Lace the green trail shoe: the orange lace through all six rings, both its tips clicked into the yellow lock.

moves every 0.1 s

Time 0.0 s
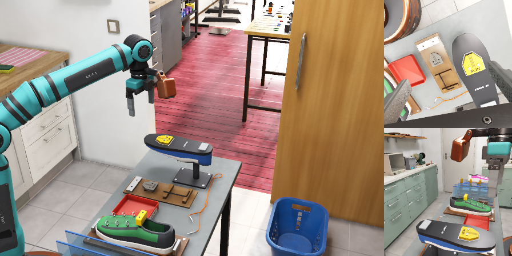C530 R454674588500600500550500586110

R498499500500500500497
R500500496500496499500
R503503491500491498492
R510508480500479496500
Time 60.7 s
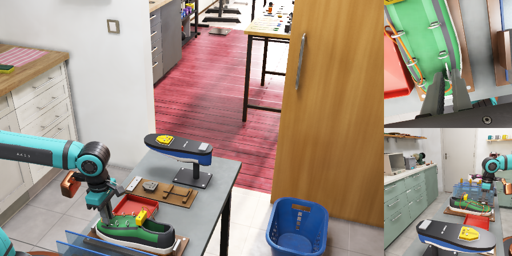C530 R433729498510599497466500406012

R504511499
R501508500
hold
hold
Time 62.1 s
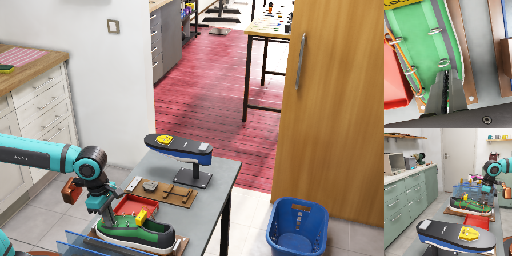C530 R434733497520598493466500406005

R502494500492500476500
R502494499492500475500
R503493499491500474500
R503492499491500474500
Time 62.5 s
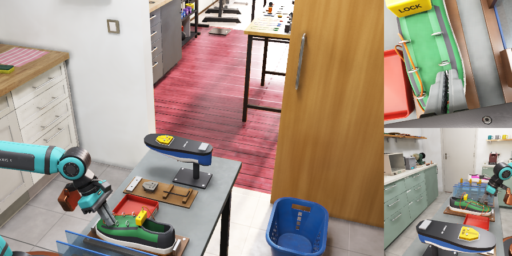C530 R435731497545588484466500406005

R503491500492500475500
R502490500494499481500
R502489500
R503486500500499499500
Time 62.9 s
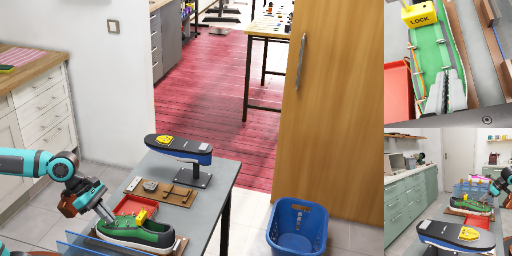C530 R436728496561576478467500406005

R506482500503500507500
R512479498505500515500
R518478497506500520500
R526480494507500522500
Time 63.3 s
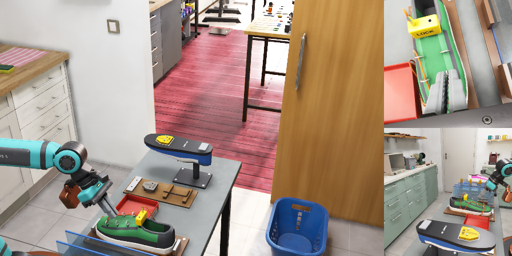C530 R439723496552584482467500406005

R531481493507500523500
R535483492507500523500
R537484491507500522500
R541490490506500519500
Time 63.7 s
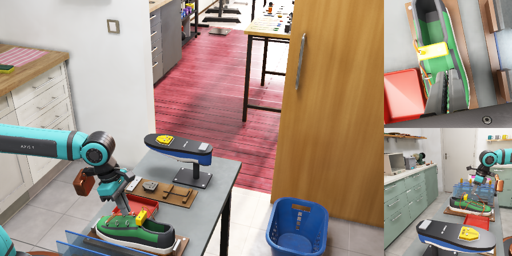C530 R451717493526596491467500406005

R541497488505501515500
R533505490
R521509493
R509508497
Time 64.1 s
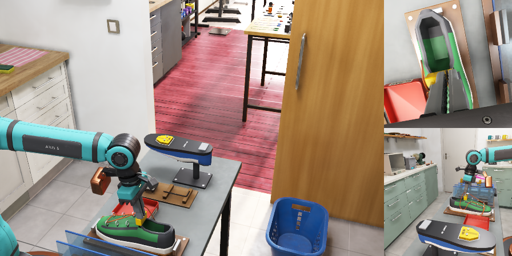C530 R461718490516599494466500406005

R503504499500500500511
hold
R500500500
hold
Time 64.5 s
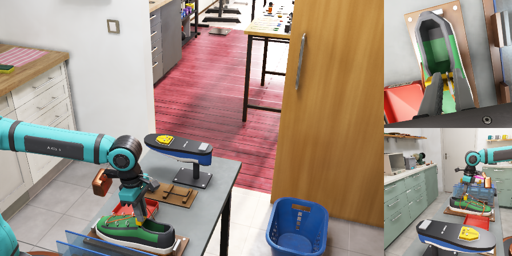C530 R462719490516599494466500406016

R498499501
R492499502502500504500
R486499505503500509500
R480499506505500513500
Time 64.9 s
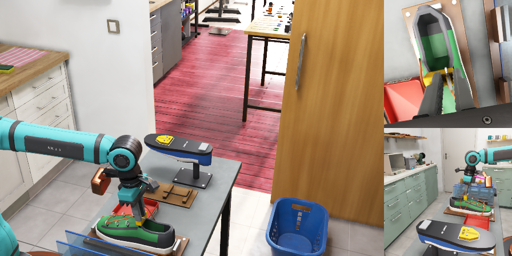C530 R459719490511599496466500406016

R479499507505500514500
R484499505
R490499503502500506500
hold
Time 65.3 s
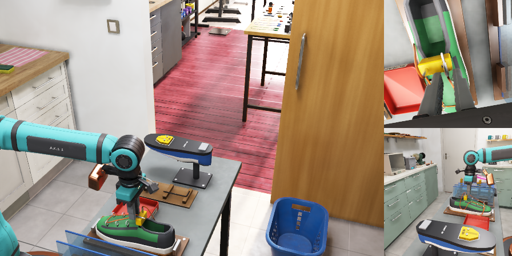C530 R455719492501600500466500406016

hold
hold
R498500501
R498501501
hold
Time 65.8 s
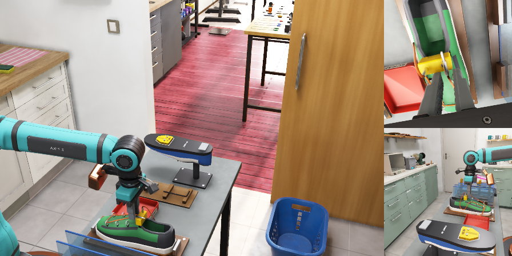C530 R454719492500600500466500406016

R498501500
hold
R498499500500500500484
hold
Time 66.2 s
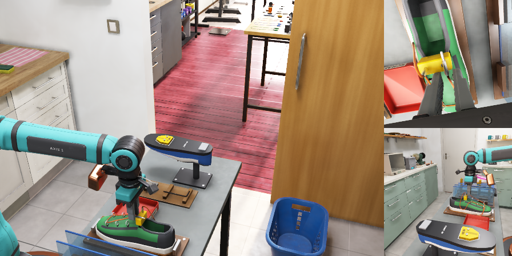C530 R454720492500600500466500406016

hold
hold
R497497499
R493493496500502499500
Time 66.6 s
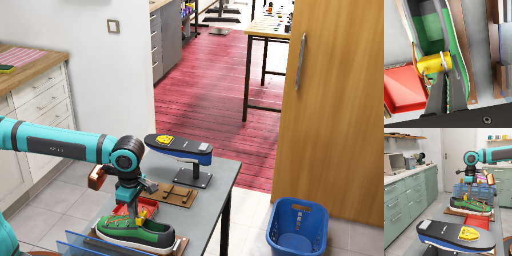C530 R454720492500600500466500406005

R485493489501504499500
R475496479502508498500
R465504472503511498500
R459513470503512499500
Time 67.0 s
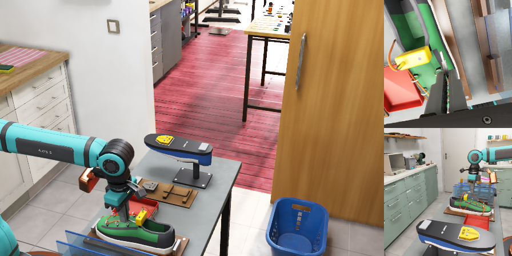C530 R446719486502600503458503409005

R454519477503510500500
R452523490502506502500
R453521509501500503500
R460516528499495503500
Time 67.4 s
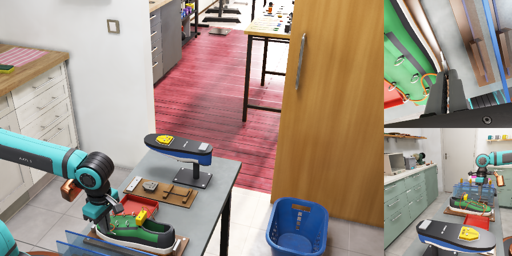C530 R432726483501600505453505412005

R472510540498490503500
R486506545497488503500
R497505539498488503500
R503505529499492503500
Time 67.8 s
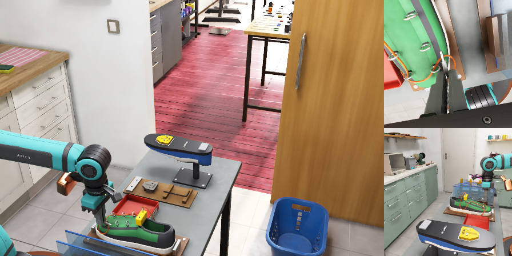C530 R427729496497600501464500407005

R505504517500495502500
hold
hold
hold
hold
